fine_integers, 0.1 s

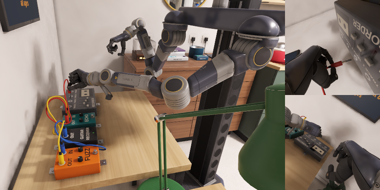R 323 -411 222, 27 15 -95, 96 -8 26, 14, tips 17 27 107, 17 68 107, 6 44 74, -10 40 66, -21 39 60. L 618 -305 120, 90 -28 -34, 28 96 -5, 2, tips 18 -34 107, 20 -57 108, 7 -45 62, -11 -43 56, -22 -42 51. Base. Camera 760 566 475, -50 -76 -42, -85 53 6
32291,-41081,22181,22083,20732,4676,1426,1728,2659,10658,1720,6785,10746,576,4384,7374,-974,4033,6564,-2100,3883,5970,61833,-30511,12049,2361,19158,-2416,176,1815,-3445,10652,1957,-5733,10809,656,-4509,6219,-1055,-4333,5564,-2205,-4179,5066,0,0,0

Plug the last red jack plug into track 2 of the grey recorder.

32293,-41081,22183,22084,20733,4674,1439,1739,2666,10658,1714,6780,10740,568,4390,7391,-984,4055,6526,-2075,3874,5974,61780,-30508,11685,2071,18985,-2826,0,1861,-4310,10231,2043,-4910,10371,654,-4511,6210,-1079,-4364,5550,-2136,-4112,5123,1,-6,-5
